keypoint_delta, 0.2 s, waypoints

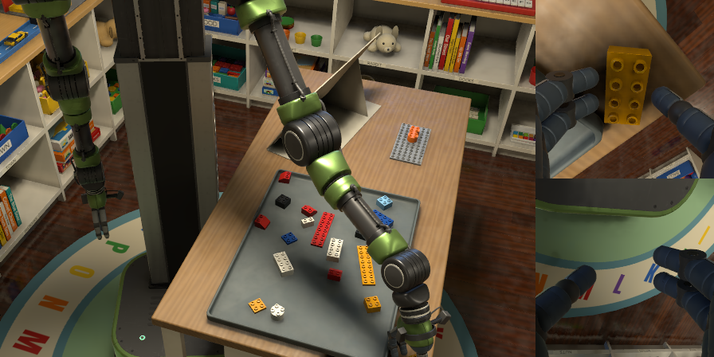R -515 1462 1432, 9 92 -37, 23 -38 -89, 45, tips 0 -32 145, 12 30 147, -12 30 147. L 314 1181 770, 0 100 0, 38 0 -93, 41, tips 0 30 145, 12 -29 147, -12 -28 147. Base. Camera 1989, 1 65 76, 100 -1 0

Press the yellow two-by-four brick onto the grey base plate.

R500500500499502504501498496t500499500i500500500m500500500 L500505500490500526511500473t500488500i500512500m500512500 B500500500
